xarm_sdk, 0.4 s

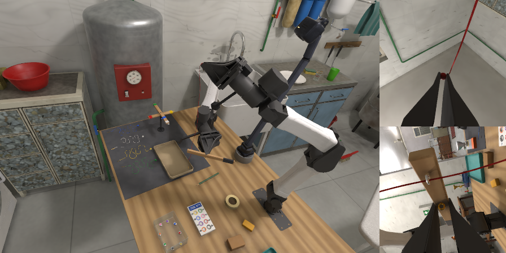R 303 67 207, 11 99 -7, -1 -7 -100, 17. L 343 28 582, 51 -70 50, 77 63 9, 8. Camera 665 566 854, -37 -68 -64, -91 41 8
right.set_servo_cartesian([303.4, 67.3, 207.2, -93.8, 0.3, -6.5])
right.set_gripper_position(190)
left.set_servo_cartesian([342.6, 28.5, 582.1, 9.8, 59.5, -42.5])
left.set_gripper_position(94)

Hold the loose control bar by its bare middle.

right.set_servo_cartesian([303.0, 64.7, 234.0, -92.4, -0.5, -3.9])
right.set_gripper_position(76)
left.set_servo_cartesian([342.0, 28.9, 577.6, 9.8, 59.6, -42.5])
left.set_gripper_position(56)
